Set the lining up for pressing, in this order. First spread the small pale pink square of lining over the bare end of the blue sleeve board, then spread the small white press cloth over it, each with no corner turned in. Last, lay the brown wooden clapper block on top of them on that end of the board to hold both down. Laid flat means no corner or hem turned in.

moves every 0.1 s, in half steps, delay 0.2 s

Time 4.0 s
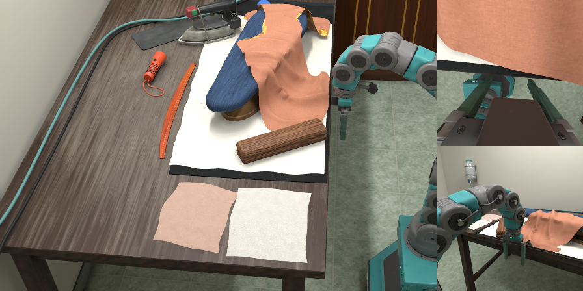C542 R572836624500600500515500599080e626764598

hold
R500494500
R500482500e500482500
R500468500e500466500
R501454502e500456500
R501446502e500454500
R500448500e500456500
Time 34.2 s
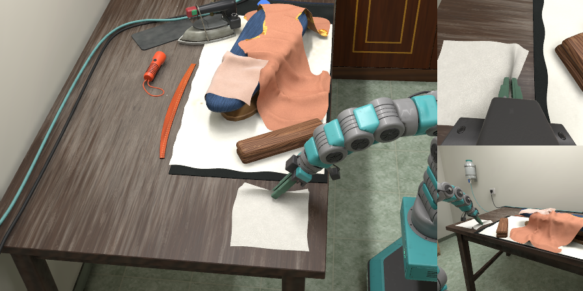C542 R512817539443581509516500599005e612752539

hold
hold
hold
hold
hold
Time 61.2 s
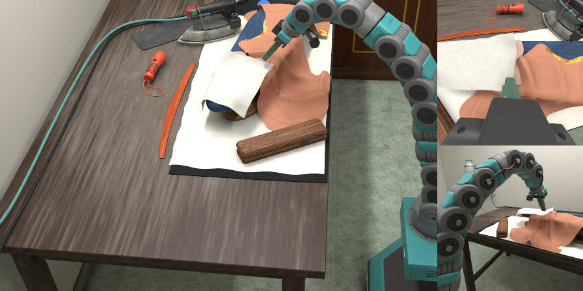C542 R512782653449582526545500589003e598743605

R465470475501494502533
R475478480501496502500
R486490490
hold
hold
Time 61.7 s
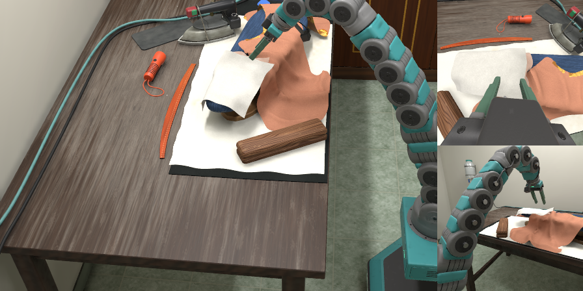C542 R504774647448582523540499592048e589744605

hold
R497500521499496503506
R491504544502494506516
R482510569504492509500
R477510582505490511526
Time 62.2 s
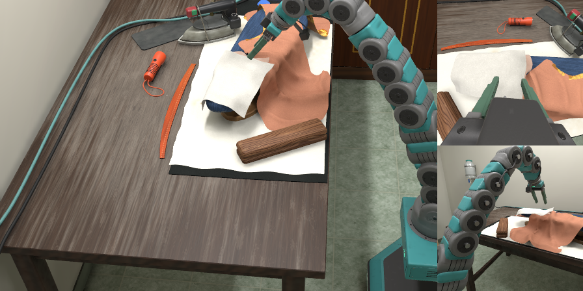C542 R503774650446581522538500592050e588745607

R476514592505490511500
R477516589505490511521
R482508569505492511500
R485508548503496508500
R494500523502498506500
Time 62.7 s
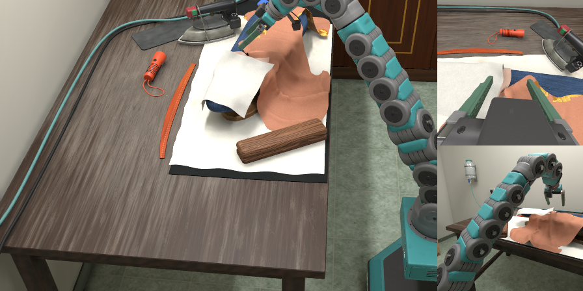C542 R497777673437575520530500595080e583753624

hold
hold
hold
hold
hold
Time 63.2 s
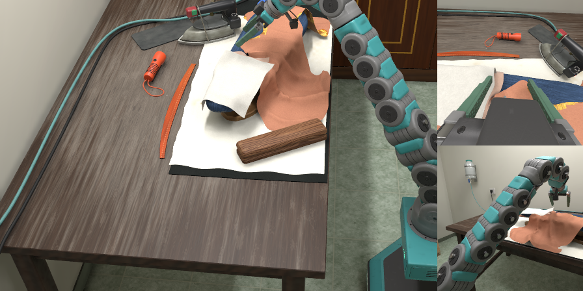C542 R495778677434573519528500596080e581757629

hold
R502496496
hold
hold
hold
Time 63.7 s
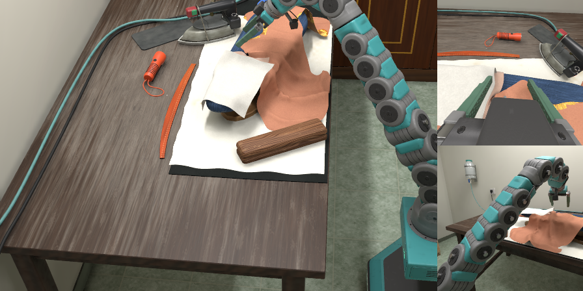C542 R495778677434573519528500596080e581757629

R509502485501504497484
R518506469498508494465
R523502459497510492500
R523506459496512491460
R523508454496512491460
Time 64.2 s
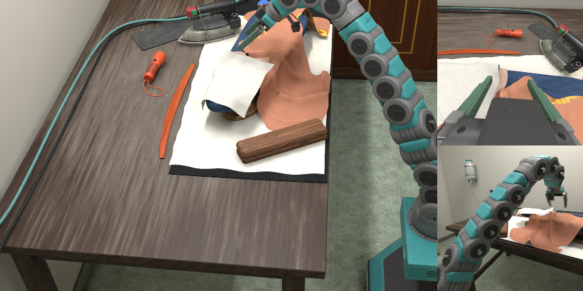C542 R498779673437575522532500595080e584753625

R524506456497510492460
R523510459495510492460
R522508460495510492460
R517516467497508492460
R512526478498506494465
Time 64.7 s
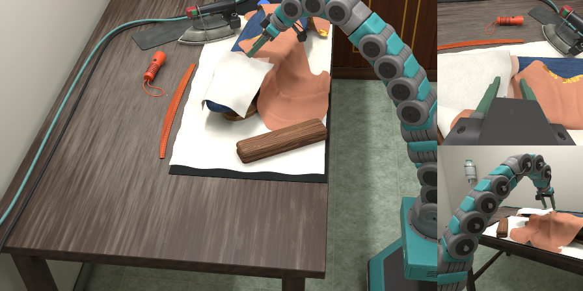C542 R504781661445580525542500591039e589747613

R507528486
R505526490
R504516495
hold
hold
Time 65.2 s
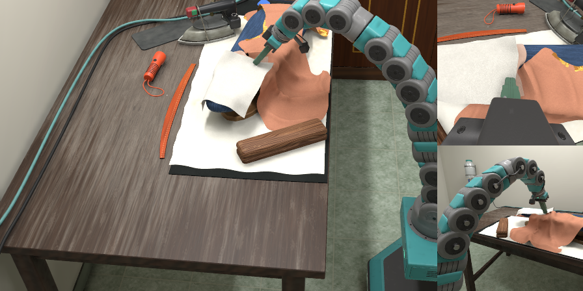C542 R506789656449582527545499589000e592746607

hold
R503500498
R509500496
R517498494
R522498493
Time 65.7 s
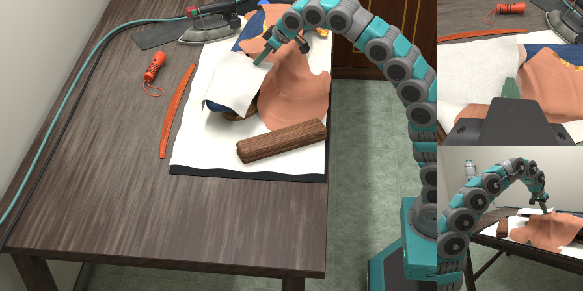C542 R506789656449582527545499589000e592746607

R522500493
R519500492
R519498492
hold
R506498498
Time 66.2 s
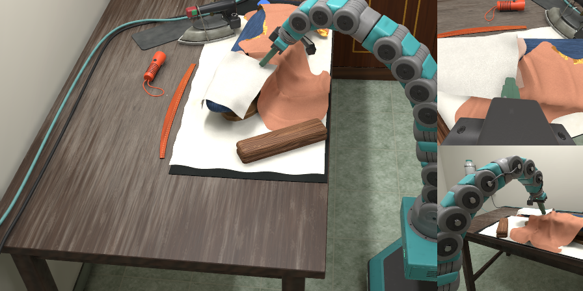C542 R511789654449582527545499589000e597744605

hold
hold
hold
hold
hold
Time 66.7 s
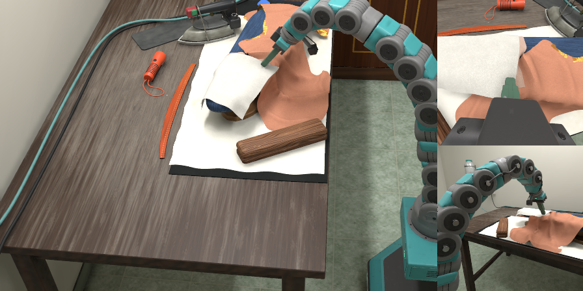C542 R512789654449582526545499589000e599743604

hold
hold
hold
hold
hold
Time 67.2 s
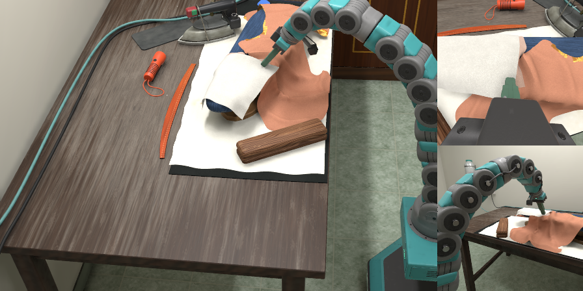C542 R512789654449582526545499589000e599743604

R503480501
R503458498499498503510
R504442483499492503508
R504442466499486503519
R504464443498476501500
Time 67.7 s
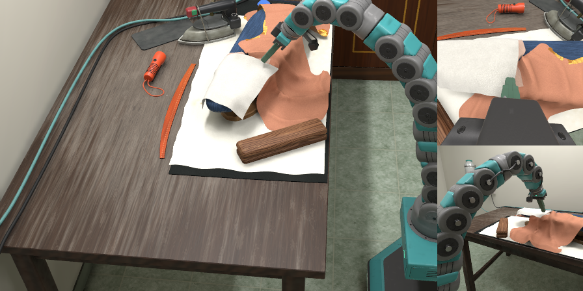C542 R512783653448581526544500590000e598743605

R507488426500468500529
R511498417500464500500
R511496414500464500535
R509498418500464500500
R509500418499464498530
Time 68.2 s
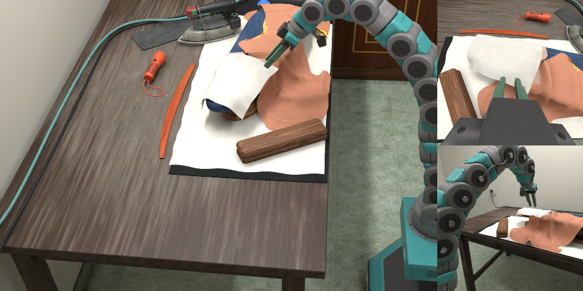C542 R514777635442581511519500598025e605740602

R511498417499464498500
R511498417497464499526
R512502416497464499500
R513510413500466500514
R512534416500470500500
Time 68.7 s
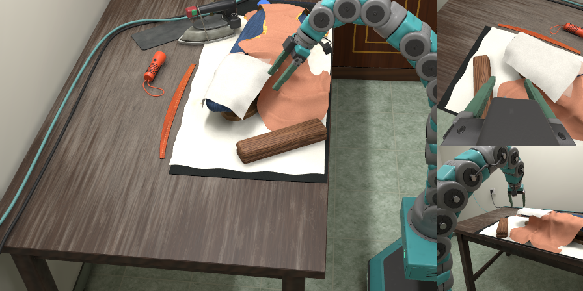C542 R516777612442581491485500599070e611738599

R512558423499478498500
R510572439
R507578452499496498500
R505562468
R504542481
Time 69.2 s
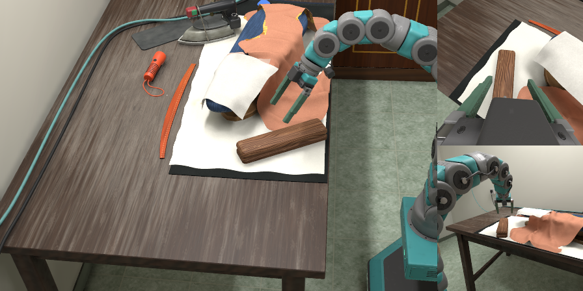C542 R519791591445581481466500594080e617740594

R503522491
hold
hold
hold
hold
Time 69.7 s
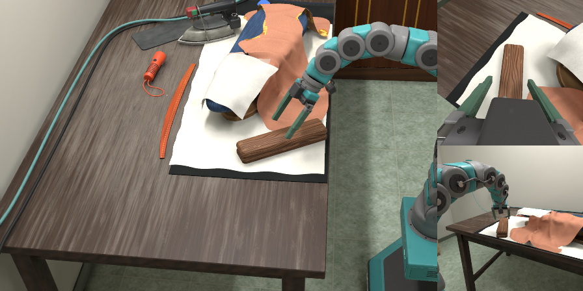C542 R520799587445581480466500594080e618742592

hold
R500500504
hold
hold
hold
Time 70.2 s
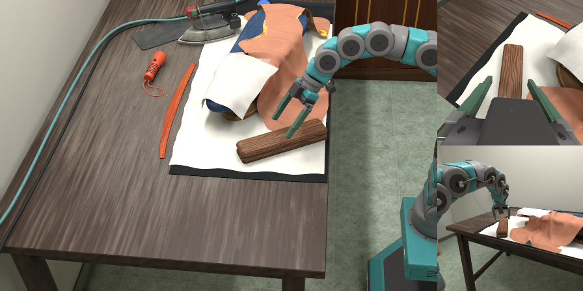C542 R520799588446581480466500594080e618742592

R498516504
R497536507500498500500
R499550506
R500554504
R501548502
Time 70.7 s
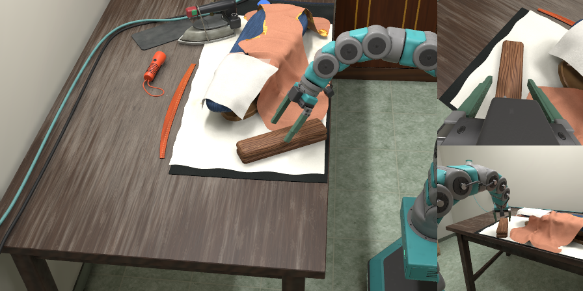C542 R519804588446582480465500594080e617743593

R503534501
R501516502
hold
hold
R503500501500500500460
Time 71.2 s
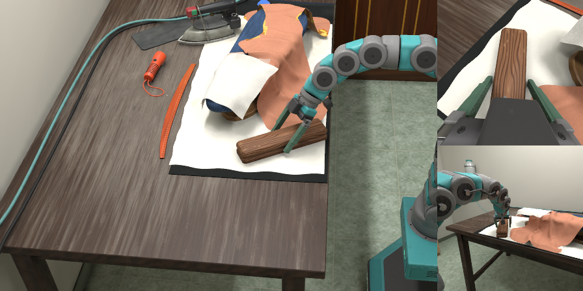C542 R519814589446581480465500594080e617747595

R502500499500500500460
R502498499500500500460
R501498502500500500460
R501500502500500500460
R501500502498500501490
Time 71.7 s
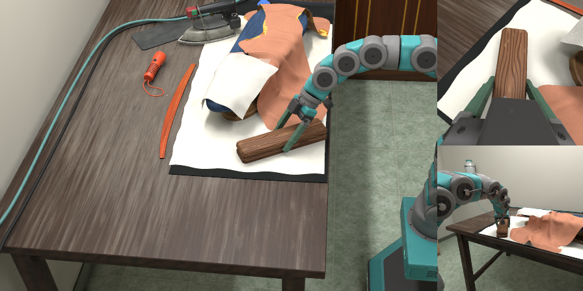C542 R519814588446581480465500594066e617747595

R501498502498500501490
R501500502500498500490
hold
hold
R501500502500500500500
